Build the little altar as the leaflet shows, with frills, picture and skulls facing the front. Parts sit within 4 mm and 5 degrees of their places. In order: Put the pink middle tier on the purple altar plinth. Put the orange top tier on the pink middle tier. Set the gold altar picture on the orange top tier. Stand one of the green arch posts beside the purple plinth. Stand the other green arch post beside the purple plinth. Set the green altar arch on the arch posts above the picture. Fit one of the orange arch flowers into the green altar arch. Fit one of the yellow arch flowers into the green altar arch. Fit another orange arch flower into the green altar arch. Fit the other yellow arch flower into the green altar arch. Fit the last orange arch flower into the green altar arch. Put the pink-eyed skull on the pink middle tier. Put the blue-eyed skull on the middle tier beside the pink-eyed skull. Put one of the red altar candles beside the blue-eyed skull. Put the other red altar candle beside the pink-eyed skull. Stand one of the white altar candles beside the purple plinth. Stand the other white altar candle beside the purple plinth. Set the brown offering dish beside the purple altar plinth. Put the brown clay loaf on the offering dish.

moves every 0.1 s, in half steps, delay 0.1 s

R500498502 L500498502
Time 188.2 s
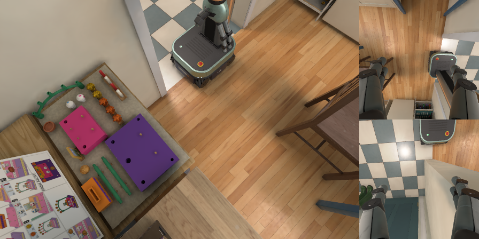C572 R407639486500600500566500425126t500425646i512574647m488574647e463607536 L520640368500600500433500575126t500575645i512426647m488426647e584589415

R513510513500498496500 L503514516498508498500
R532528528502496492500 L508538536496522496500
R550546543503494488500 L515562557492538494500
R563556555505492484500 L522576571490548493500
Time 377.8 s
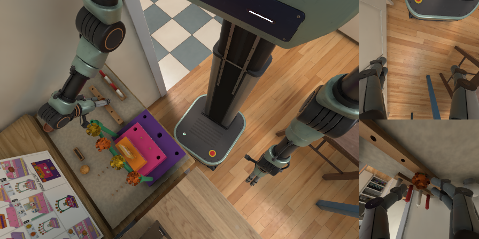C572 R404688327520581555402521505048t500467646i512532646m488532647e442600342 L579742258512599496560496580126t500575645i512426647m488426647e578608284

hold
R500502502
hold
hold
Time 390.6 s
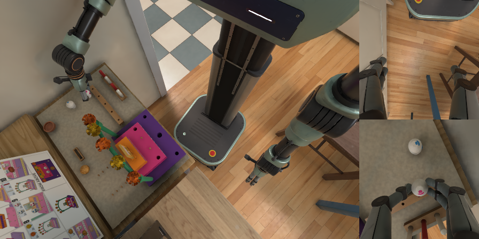C572 R389683335472596494474499597026t500478646i512521647m488521647e451594396 L579742259512599496560496580126t500575645i512426647m488426647e578608284

R608464504500542506500
R606466504500542508500
R606466504500542508500
R596468503500538506500
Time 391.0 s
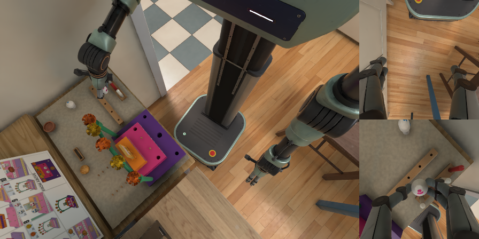C572 R412675336467594503504498600025t500478646i512521647m488521647e470597399 L579742258512599496560496580126t500575645i512426647m488426647e578608284

R580472504500532504500
R552482501502520502500
R524492501
R504498500500502500500
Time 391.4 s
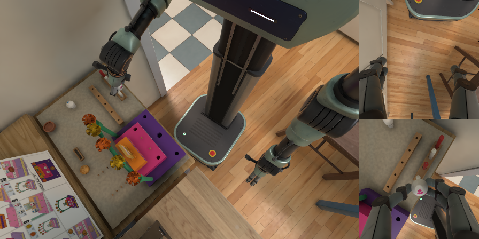C572 R428670337465593511526498597025t500478646i512521647m488521647e491597394 L579742258512599496560496580126t500575645i512426647m488426647e578608284

hold
hold
B499500503
B498499512
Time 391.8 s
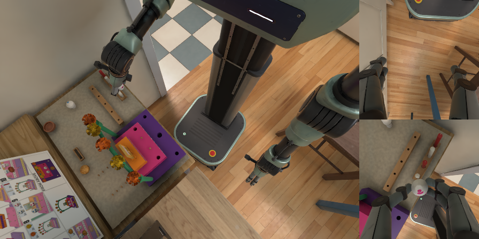C572 R428670337465593512527498596025t500478646i512521647m488521647e492597394 L579742259512599496560496580126t500575645i512426647m488426647e578608284

B496499525
B493498539
B491497551
B489496562
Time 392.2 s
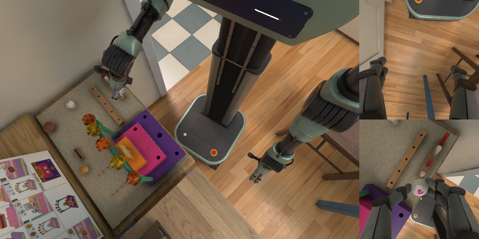C572 R429670331465593510521498598025t500478646i512521647m488521647e489597393 L584742263512599496555496584126t500575645i512426647m488426647e582608288

B488495569
B487495576
B486494580
B486495579
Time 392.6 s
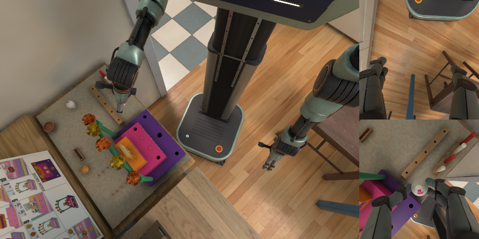C572 R433669317463593502502498600025t500478646i512521647m488521647e480597388 L599742279513599499537496593126t500575645i512426647m488426647e592608304

B486495579
B488495574
B488495569
B490496558
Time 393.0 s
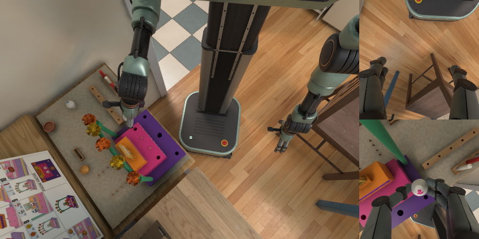C572 R442669301464593494479498598025t500478646i512521647m488521647e472597381 L611742301513599502516496599126t500575645i512426647m488426647e599608323

B492497549
B494498536
B496499523
hold
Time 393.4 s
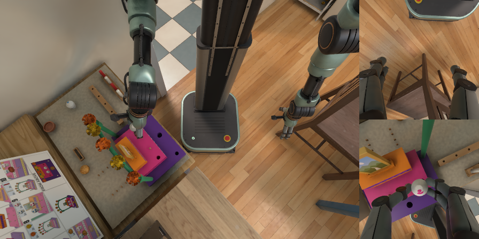C572 R449669292465593489466498594025t500478646i512521647m488521647e467597376 L616742317512599503501497600126t500575645i512426647m488426647e601608337

hold
hold
hold
hold
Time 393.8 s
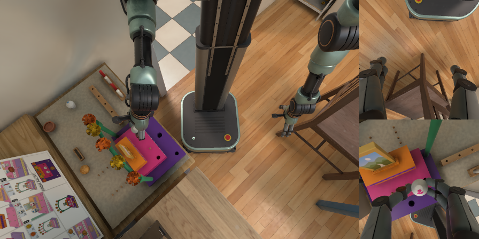C572 R450669291465593489464498593025t500478646i512521647m488521647e466597375 L617742318512599504500496600126t500575645i512426647m488426647e601608338

hold
R507494484501492490500
R512492469505486482500
R512504467505488484500
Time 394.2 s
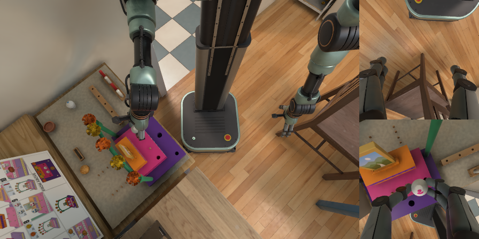C572 R450669290467594488462498593025t500478646i512521647m488521647e465598374 L617742318512599504500496600126t500575645i512426647m488426647e601608338

R507520480503492490500
R505518490502496494500
R502506498
hold
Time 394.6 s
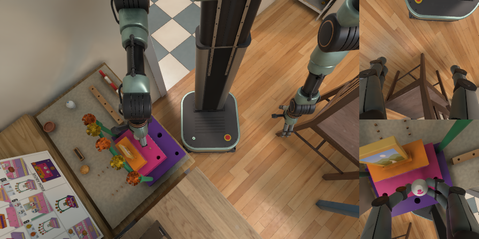C572 R452672285476597489456500590025t500478646i512521647m488521647e461600369 L617742318512599504500496600126t500575645i512426647m488426647e601608338

hold
hold
hold
R500500498
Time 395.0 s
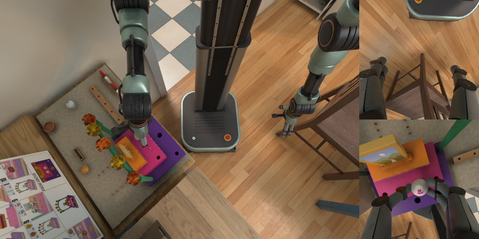C572 R452672285477597489456500590025t500478646i512521647m488521647e460600369 L617742318512599504500496600126t500575645i512426647m488426647e601608338

hold
hold
hold
R500502504492498500500
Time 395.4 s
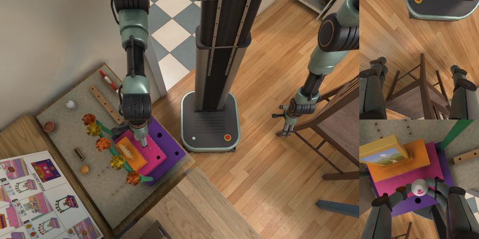C572 R452672285477597489456500590025t500478646i512521647m488521647e461600369 L617742318512599504500496600126t500575645i512426647m488426647e601608338

R500502506484496503500
hold
R502500502494500500500
R500500500
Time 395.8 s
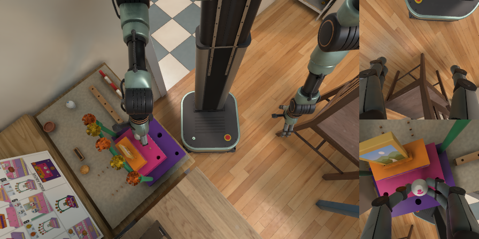C572 R452672285476595482455505589025t500478646i512521647m488521647e461598373 L617742318512599504500496600126t500575645i512426647m488426647e601608338

hold
hold
R500500500
R500504502498500500500
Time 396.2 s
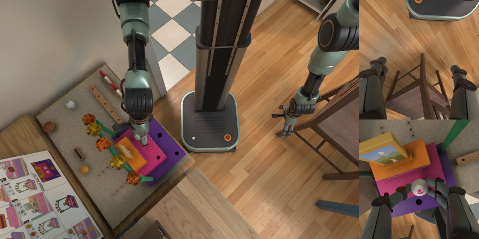C572 R452673285476595481455506589025t500478646i512521647m488521647e461598373 L617742318512599504500496600126t500575645i512426647m488426647e601608338

R500506502
R500508502
R500508500
R500508500
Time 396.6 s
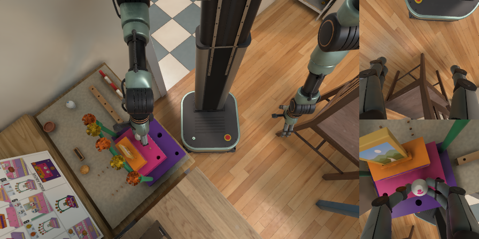C572 R452674285476595480455507589025t500478646i512521647m488521647e461598373 L617742318512599504500496600126t500575645i512426647m488426647e601608338

R500510500
R500510500
hold
hold
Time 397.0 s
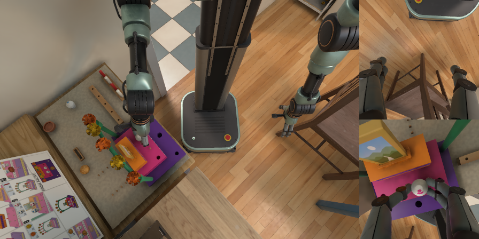C572 R452676285476595480455507589025t500478646i512521647m488521647e462598373 L617742318512599504500496600126t500575645i512426647m488426647e601608338

hold
Rt500504499i500497499m500497499
Rt500501500i500499500m500499500
Rt500498500i500502500m500502500
Rt500497500i500503500m500503500
Rt500496500i500504500m500504500
Rt500493500i500508500m500508500
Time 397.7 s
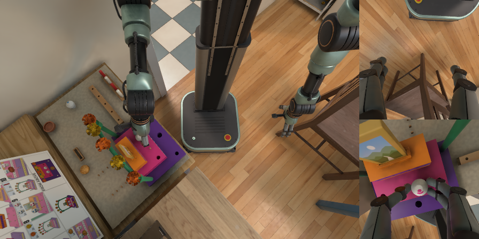C572 R452676285476595480455507589030t500476646i512523647m488523647e462598373 L617742318512599504500496600126t500575645i512426647m488426647e601608338

Rt500492500i500509500m500508500
hold
hold
hold
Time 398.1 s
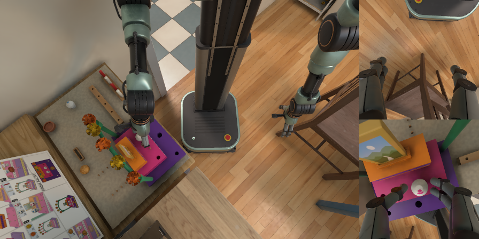C572 R452676285476595480455507589047t500468646i512532647m488531647e462598373 L617742318512599504500496600126t500575645i512426647m488426647e601608338

R500492502
R500478506
R503466516502496498500
R503460528504492496500
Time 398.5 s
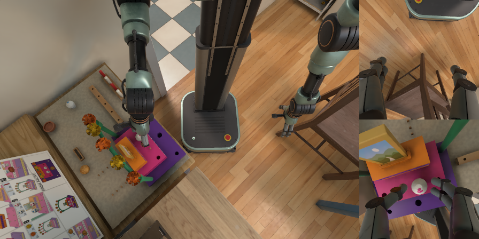C572 R452673286476595480455507589048t500467646i512532647m488532647e462598373 L617742318512599504500496600126t500575645i512426647m488426647e601608338

R505470548507482488500
R504494574515470475500
R499514588518460469500
R491520591520456467500
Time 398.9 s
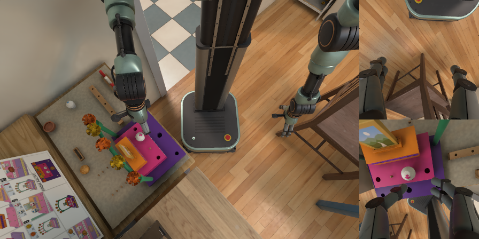C572 R454670297490598485442507581048t500467646i512532647m488532647e451590380 L617742318512599504500496600126t500575645i512426647m488426647e601608338

R470522580516456471500
R439522565511454475500
R414520545503456482500
R397518525497460490500
